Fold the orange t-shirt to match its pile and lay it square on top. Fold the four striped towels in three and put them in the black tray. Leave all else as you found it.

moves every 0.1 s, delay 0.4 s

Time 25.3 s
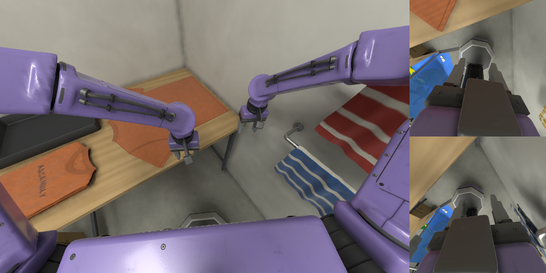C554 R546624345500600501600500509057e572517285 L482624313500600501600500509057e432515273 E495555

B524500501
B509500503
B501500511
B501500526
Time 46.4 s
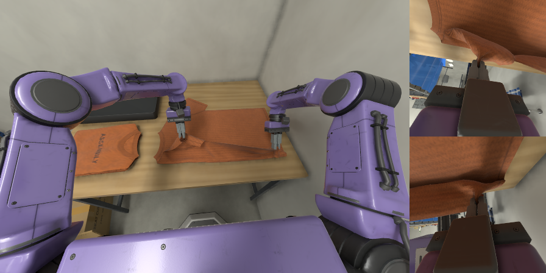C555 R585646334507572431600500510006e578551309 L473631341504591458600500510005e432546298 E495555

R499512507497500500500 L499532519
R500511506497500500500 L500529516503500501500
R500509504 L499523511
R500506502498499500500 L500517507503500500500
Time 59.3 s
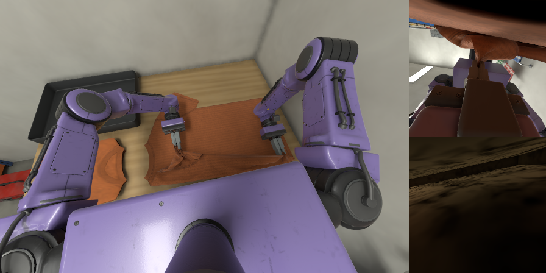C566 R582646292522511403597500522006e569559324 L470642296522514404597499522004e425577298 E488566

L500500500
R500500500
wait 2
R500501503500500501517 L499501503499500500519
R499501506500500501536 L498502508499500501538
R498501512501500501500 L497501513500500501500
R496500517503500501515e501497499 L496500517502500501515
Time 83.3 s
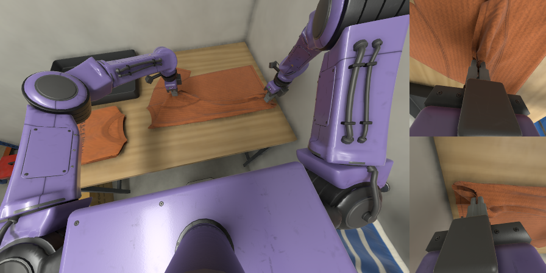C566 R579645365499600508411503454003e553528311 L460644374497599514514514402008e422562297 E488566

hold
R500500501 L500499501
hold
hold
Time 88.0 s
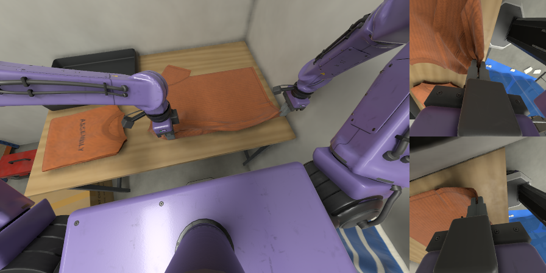C566 R589638337501600496515496401003e569514295 L469620298502600492522492403008e398530271 E488566

R504511486498499499500 L505525474497500499500e505509511
R504512486498499499500 L505526474496500499500e505512513
R503512486 L504528476496500499500
R503512486498498500500 L503529477497500499500
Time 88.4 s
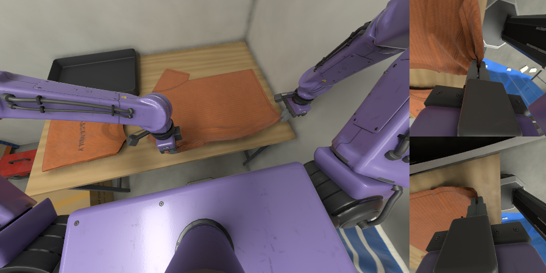C566 R590641331501600494520494402003e571514296 L471628287503599487522487403008e400532274 E488566

R504513487 L503527479497500499500
R504512488 L503524482
R503509491 L502519487498500499500
R501506494499499500500 L502514491e505510509
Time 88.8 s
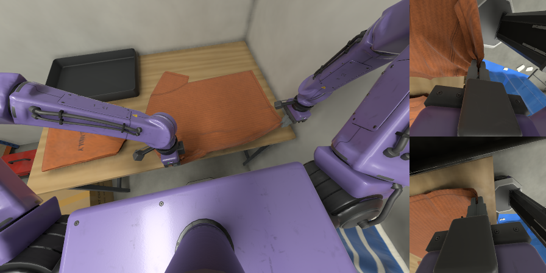C566 R592645326502600492521492403003e572516297 L472638278504599483522483404008e403536279 E488566

R500503496 L500508495499500500500
L500503498
hold
hold
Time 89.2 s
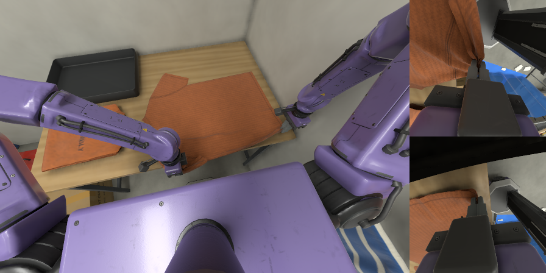C566 R593649322502600491522490403003e574518299 L473646272505598481522480404008e406539283 E488566

R500500500
hold
hold
hold
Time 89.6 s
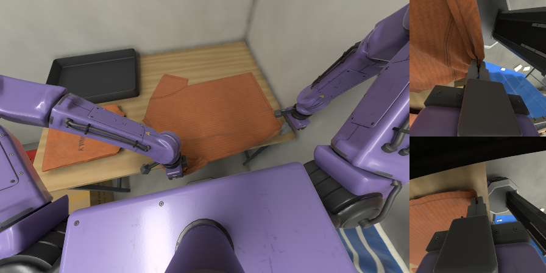C566 R593650322502599490523489403003e574518299 L473648271504598480522480405008e407540284 E488566

L500500499499500500500
hold
R500498501499500499500 L499496502
R499497503498500499500 L499491505498499499500
R499495505495499499500 L498485508497499499500
R498493507493499499500 L496481511495499499500
R498491508492499498500 L495477516494498500500
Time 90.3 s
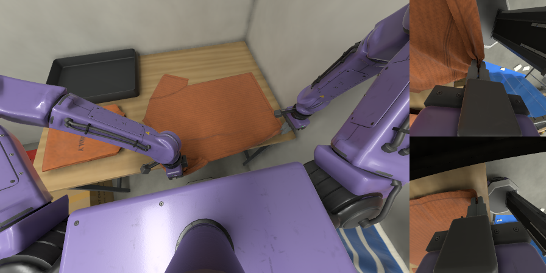C566 R593650322502599490523489403003e574518299 L473648271504598479522479405008e407540284 E488566

R497491510491498498500 L495475520494498499500
R497492512490498498500 L494477523494498499500e486502491
R496493513490498498500 L493480524493498499500e488505494
R496494514490499498500 L492483527493499499500e493506498
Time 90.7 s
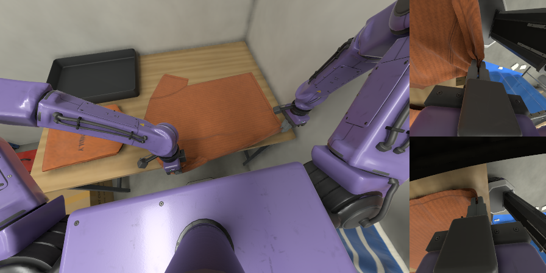C566 R592648324504598482523481405003e569519302 L472641275506597475523474406007e401539280 E488566

R496495514490499498500 L492485529493499499500e496505500
R496496514490499498500 L491487532493499499500e499506502
R495497514490499498500 L491489532493499499500e502506505
R495498514490500498500 L491493532493500499500e504508508
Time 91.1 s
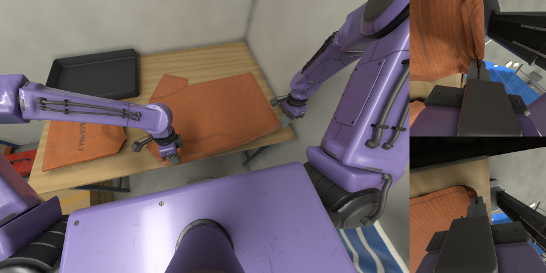C566 R591645328507596471525470408003e565521305 L470634283508594468525467409007e397540278 E488566

R495498515490500499500 L491497532493500499500e506509510
R496501515491500499500 L491503532493500499500e508512512
R496503514491500498500 L491507531493499499500e510515514
R496505513491500498500 L491512530492500499500e512518516
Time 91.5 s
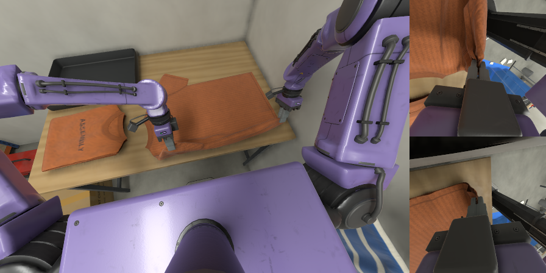C566 R589644333510591459525458413003e561526309 L467629295510591460525459413007e396542278 E488566

R496506513491499498500 L491515530492500498500e513522517
R496507513492500498500 L492517528492500498500
R497508512492500498500 L493518525493500498500
R497509511492500498500 L494521522493500499500
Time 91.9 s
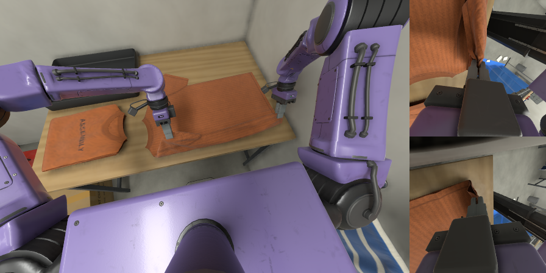C566 R588644339512585448523447418003e560534315 L463630307511587451525450417007e399546283 E488566

R498509509492500498500 L494524520493500499500
R498509508493500499500 L495525518494500499500
R498509507494500499500 L496523515495500498500
R499508504496500499500 L497519510496500499500
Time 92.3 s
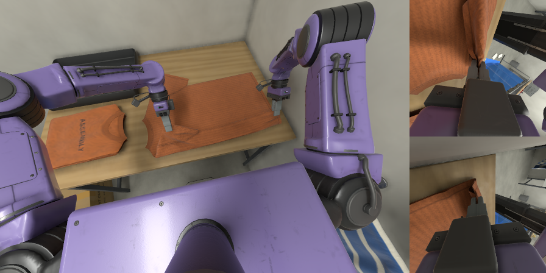C566 R586647344514578439522438425003e559543320 L460636317514581442523441423007e405554289 E488566

R499506502497500499500 L498515506497500499500
R499503501 L499509503
hold
hold
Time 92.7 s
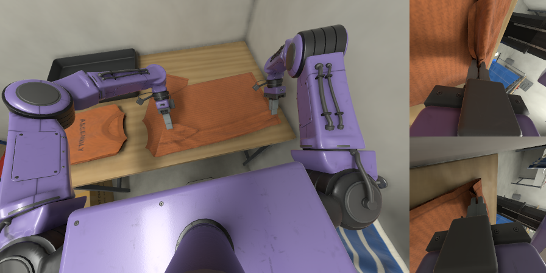C566 R586650347515572433521431431003e559554323 L459645324515575436522434428007e412564294 E488566

hold
hold
R500501500499500500500 L499502501499500500500
R500502501498500500500 L499504502498500500500
R500503501 L499506503497500500500
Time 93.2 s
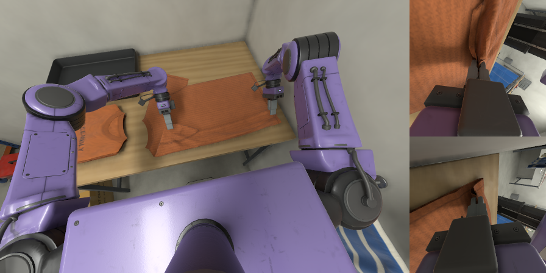C566 R585651347516571431520430432003e559557324 L458648325515574435521433429007e415568295 E488566

R499503501498500500500 L500506503497500500500
R499504501498500500500 L499507502497500500500
R499503501498499499500 L499506501
L499504501
R500501500
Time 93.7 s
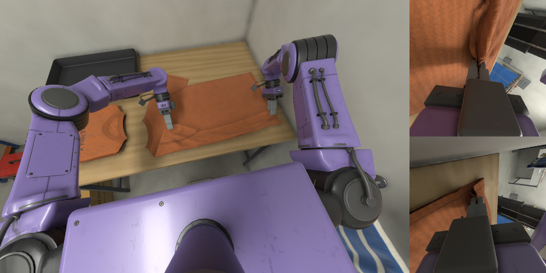C566 R585652348516570430520429433003e560559324 L458650326515573433521432430007e416570296 E488566

hold
hold
hold
hold
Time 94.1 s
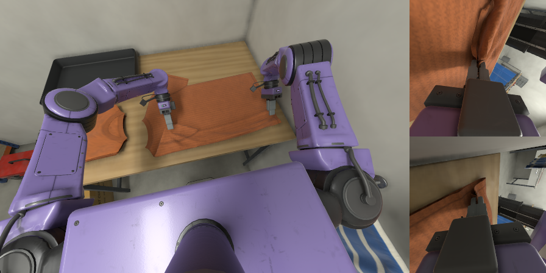C566 R585653348517568429520427435003e560562325 L458652326515571431521430432007e419573297 E488566

R500498501500501501515 L500500501499500499515
R500497503500501501517 L500500503499500499517
R499496506501500501500 L499499506
R498495508502500500504 L498497509501500500503
R496493512503500501500 L496494514
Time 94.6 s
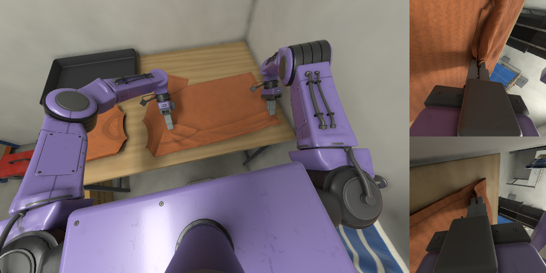C566 R585653348517568429520427435008e560562325 L458652326515571431521430432007e419573297 E488566

R496492514504500501504 L495491517502500501503
R496491515504500501500 L495490519502500501500
R496491515504500501500 L495490520503500501500
R495490516506500501500 L495490520504500501500
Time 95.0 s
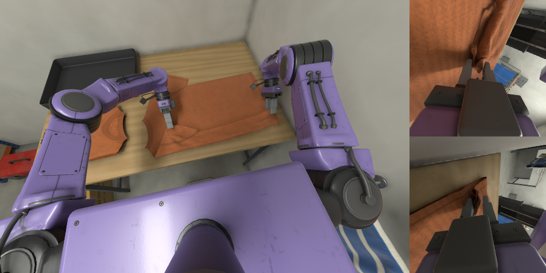C566 R585652350516569430521428434024e560562325 L457651329516571431521429432027e420575297 E488566

R495490516507500501503 L495490518506500501500
R495489517509500502500 L495490517508500502500
R495489517509500502500 L495490517508500502504
R495489517509500502500 L496490518508500502500
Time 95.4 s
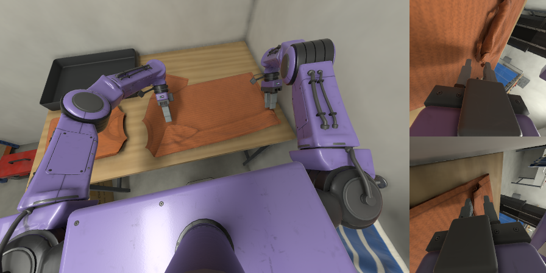C566 R583648357515574434522433429028e560560324 L455647337515573434522432430030e426576298 E488566

R495489518509500502503 L497490517508500502505
R495489518509500502500 L497489517508500502500
R495488519509500502500 L496489517508500501500
R495488518509500502500 L496489516508500501500
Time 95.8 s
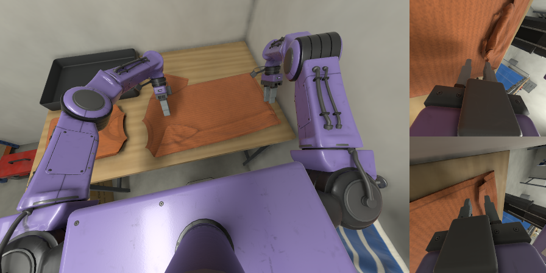C566 R581644363513580442523441423031e560557324 L453644343514579440523439424034e427574299 E488566

R495488519509500502503 L496489516507500502500
R495489517508500502500 L497489515507500502500
R496490516507500502500 L497491513506500501503
R497492512506500501500 L497493510505500501500
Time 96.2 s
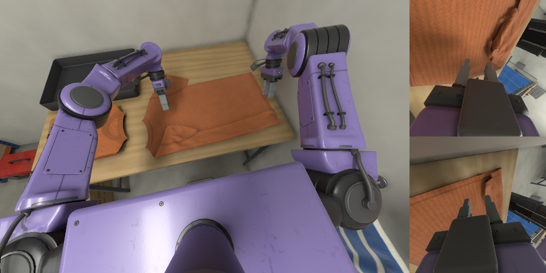C566 R579640370510588453525452416034e560552323 L452640350512586450524449418035e428570299 E488566

R498494509504500501500 L498494507
R498496505 L499496504502500501500
L500499501
R500500500
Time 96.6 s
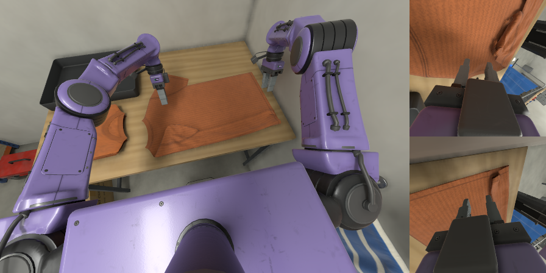C566 R577636376508592462526461412037e560550322 L450636355510590457525456414038e429568299 E488566

hold
hold
hold
hold
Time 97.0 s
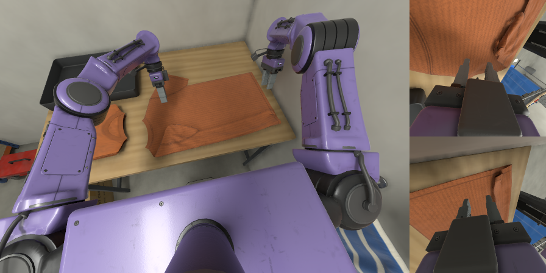C566 R577635378508593463526462411037e560550322 L450635356509590458526457413038e429567299 E488566

R500501500502500500500 L500500503502500500500e496502499
R501501500504500501500 L500501505505500501500
R501502500507500501500 L499502509508500501500
R501502500509500502500 L499502512510500502500
R502503500512500502500 L499503516513500503500
R502504501513500503500 L499503518515500503500
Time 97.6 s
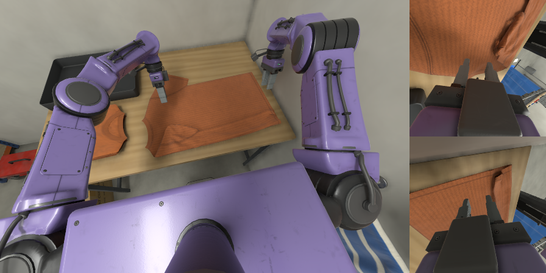C566 R577635378508593464526463411037e560548321 L450635357509591460526459413038e427567298 E488566

R502504501514500503500 L499504519516500503500
R501504500514500503500 L499504519516500503500
R501504500513500502500 L499504517514500503500
R502504500511500502500 L499503515513500503500
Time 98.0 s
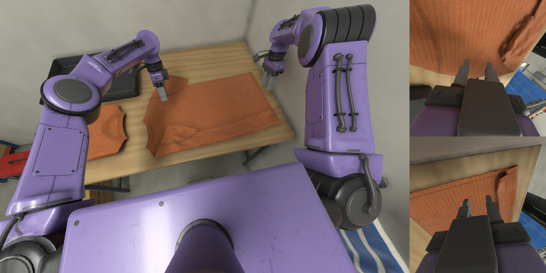C566 R578636378505597476527476407037e560541318 L450636362506596473527472408038e425563298 E488566

R502503500508500502500 L499502512510500502500
R501502500506500501500 L500501509507500501500
L500501505504500501500
hold
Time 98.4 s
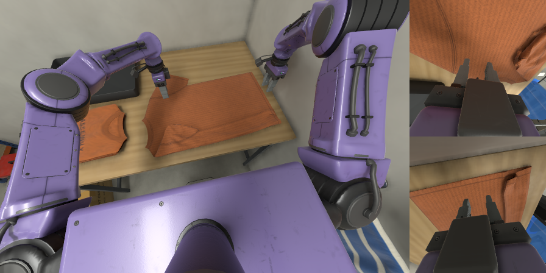C566 R578638378502600491527491404037e561535315 L450638368503599489527489404038e423560297 E488566

hold
hold
B501500500
B508500500
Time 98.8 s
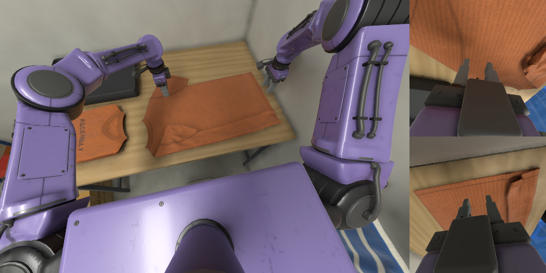C566 R578638378500600500528500404037e562532314 L449638371500600500527500404038e422558296 E488566

B520500500
B534500501
B546500501
B555500502
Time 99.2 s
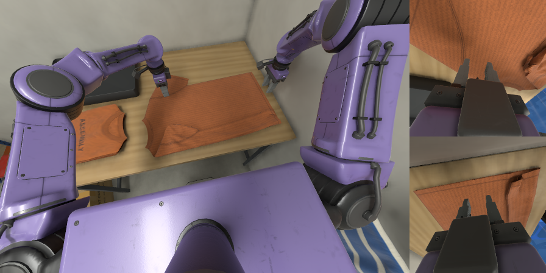C566 R578638378501600500527500404037e562532314 L449638372500600500527500404038e422558296 E488566

B559500502
B559500502
B554500501
B546500501
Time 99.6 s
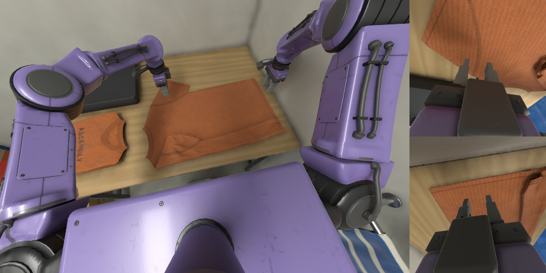C566 R578638378501600500528500404037e563532311 L449638372500600500527500404038e423558294 E488566

B535500501
B522500501
hold
hold
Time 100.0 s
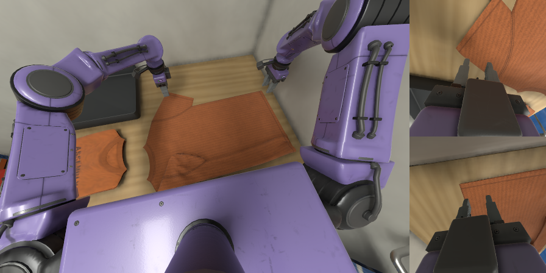C566 R579639378501600500527500404037e563532310 L450639371500600500527500404038e423558293 E488566

hold
hold
hold
hold
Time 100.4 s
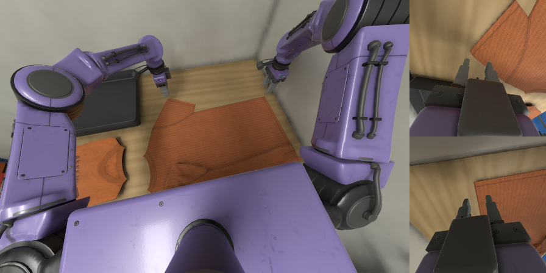C566 R579639377501600500527499404037e562532313 L450639371500600499527499404038e422558295 E488566

hold
hold
hold
hold
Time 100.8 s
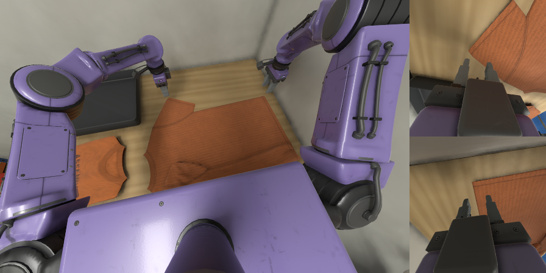C566 R579639378501600500528500404037e562532313 L449639371500600500527500404038e422558296 E488566

R500500501
R500500500
R500502499 L500502499
R501506498 L500506499
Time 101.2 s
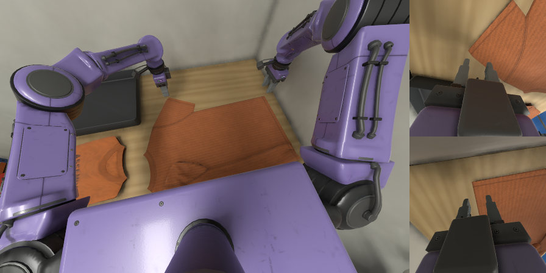C566 R578638378501600500528500404037e562532314 L449638371500600500527500404038e422558296 E488566

R502513498 L501513499
R503518497 L501518500
R504523497 L501524500
R504527496 L501527500500500500497
